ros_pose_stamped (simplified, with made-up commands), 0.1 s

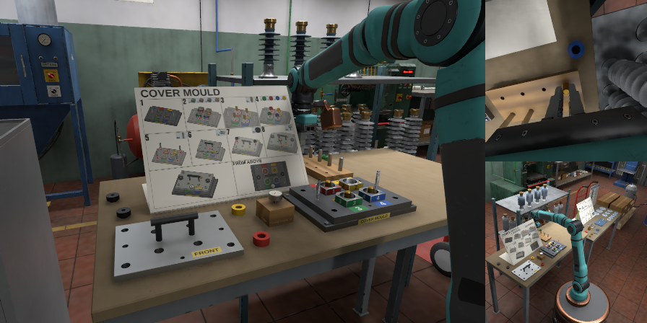R 728 -322 55, 0 0 -100, 97 -26 0, 13. Base. Camera 81 434 315, 75 -60 -30, -62 -78 1
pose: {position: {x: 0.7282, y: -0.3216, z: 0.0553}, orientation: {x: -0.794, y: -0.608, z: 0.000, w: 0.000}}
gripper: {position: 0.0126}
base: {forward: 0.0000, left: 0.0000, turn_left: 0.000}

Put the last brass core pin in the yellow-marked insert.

pose: {position: {x: 0.7277, y: -0.3219, z: 0.0804}, orientation: {x: -0.795, y: -0.607, z: 0.000, w: 0.000}}
gripper: {position: 0.0000}
